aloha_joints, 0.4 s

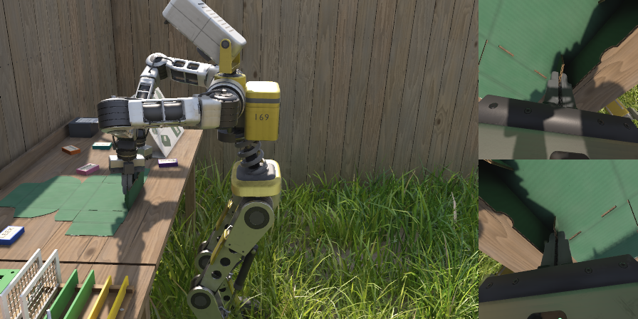R joints 100 18 -124 107 -96 58 -155, 388 -56 838, 9 0 -100, 90 -42 8, 2. L joints 94 28 -117 112 79 -65 21, 382 87 842, 7 0 -100, -91 -42 -7, 3. Torso joints 408. Base. Camera -32 1484 1483, 2 -94 -35, -100 -3 2
[1.640, 0.487, -2.040, 1.949, 1.381, -1.133, 0.364, 0.02, 1.739, 0.311, -2.163, 1.874, -1.673, 1.011, -2.705, 0.02, 0.408, 0.000, 0.000, 0.000]

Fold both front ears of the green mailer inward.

[1.601, 0.585, -2.002, 1.897, 1.361, -1.154, 1.116, 0.00, 1.732, 0.410, -2.161, 1.841, -1.661, 1.011, -1.977, 0.00, 0.408, 0.000, 0.000, 0.000]
